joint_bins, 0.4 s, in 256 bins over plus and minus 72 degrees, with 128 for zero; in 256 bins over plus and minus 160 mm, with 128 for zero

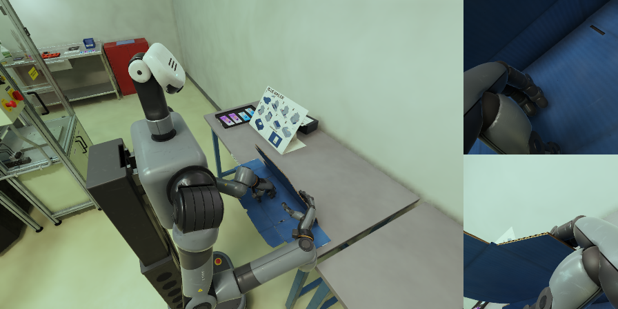R joints -19 13 7 115 104 -58 -6, 449 -139 1037, 3 99 -10, 98 -1 22, 69, tips 17 3 124, 27 87 125, 6 90 125, -17 92 121. L joints -4 14 -53 110 -25 -74 56, 419 13 899, 2 0 -100, -100 0 -2, 45, tips 17 -16 123, 26 -78 124, 6 -78 124, -15 -78 121. Torso joints 790. Base. Camera 23 -527 1737, 30 70 -64, 90 -43 -5

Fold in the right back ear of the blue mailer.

122 128 128 125 139 125 110 184 128 128 128 128 129 128 128 128 128 128 127 128 128 128 128 128 128 128 128 131 128 128 128 128 128 128 128 129 129 128 128 128 129 128 128 128
